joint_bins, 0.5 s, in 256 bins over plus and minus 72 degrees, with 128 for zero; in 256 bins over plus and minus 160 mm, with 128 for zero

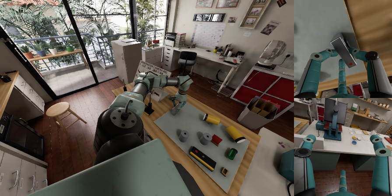R joints 138 53 104 124 47 130 58, 272 -544 279, 95 10 -29, 2 -97 -25, 142, tips 0 -82 147, 71 41 147, -71 41 147. L joints 66 59 -76 73 -129 96 96, 511 484 81, 0 0 -100, -37 93 0, 29, tips 0 25 147, 16 -13 145, -17 -13 145. Torso joints 483. Base. Head 66 41. Camera 59 77 667, 30 69 -66, 92 -40 0

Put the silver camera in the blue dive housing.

128 128 128 128 128 128 128 255 128 128 128 128 128 128 128 128 128 135 136 129 132 127 138 133 21 128 128 128 128 128 128 128 128 128 128 128 128 128 128 128
